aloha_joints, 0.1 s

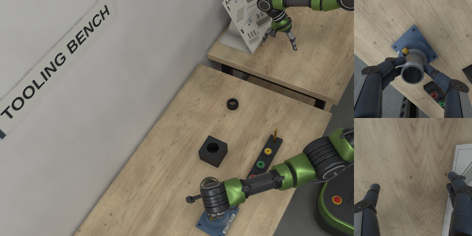R joints -3 54 21 2 -115 4, 659 -182 66, 0 0 -100, 100 0 0, 126, tips 0 -75 146, 12 74 147, -12 74 147. L joints 50 42 56 37 -100 90, 521 663 130, -4 5 -100, 70 -71 -6, 34, tips 0 28 144, 12 -22 146, -12 -25 147. Torso joints 679. Base. Camera 231 1002 1373, 40 -39 -83, -83 -53 -15
[0.881, 0.732, 0.982, 0.648, -1.738, 1.572, 0.27, 0.000, 0.028, 0.144, 0.012, -0.022, 0.146, -0.012, -0.025, 0.147, -0.059, 0.949, 0.367, 0.042, -2.013, 0.063, 1.00, 0.000, -0.075, 0.146, 0.012, 0.074, 0.147, -0.012, 0.074, 0.147, 0.679, 0.000, 0.000, 0.000]

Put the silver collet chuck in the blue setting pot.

[0.880, 0.735, 1.023, 0.651, -1.774, 1.601, 0.33, 0.000, 0.033, 0.145, 0.012, -0.029, 0.146, -0.012, -0.030, 0.147, -0.059, 0.947, 0.371, 0.042, -2.015, 0.063, 1.00, 0.000, -0.075, 0.146, 0.012, 0.074, 0.147, -0.012, 0.074, 0.147, 0.679, 0.000, 0.000, 0.000]
